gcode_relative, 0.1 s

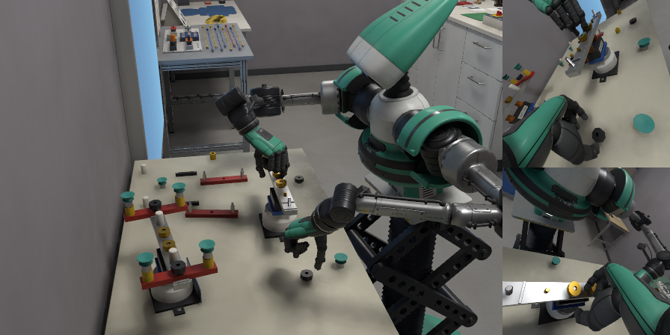R 419 6 153, 0 0 -100, -76 64 0, 22, tips 15 20 124, 15 70 125, 6 44 74, -10 41 66, -21 39 59. L 416 259 59, 0 0 -100, -50 87 0, 31, tips 15 -15 125, 15 -78 126, 6 -43 74, -10 -40 66, -21 -39 60. Base. Camera 787 1196 786, -23 -87 -44, -96 26 -3

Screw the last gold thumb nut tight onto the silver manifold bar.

T1 G91 G1 X6.1 Y13.0 Z0.4 A0.0 B0.0 C0.0 S23.5
T1 M100 (index) -0.7 1.2 -0.2
T2 G91 G1 X0.0 Y0.0 Z0.0 A0.0 B0.0 C0.0 S30.6
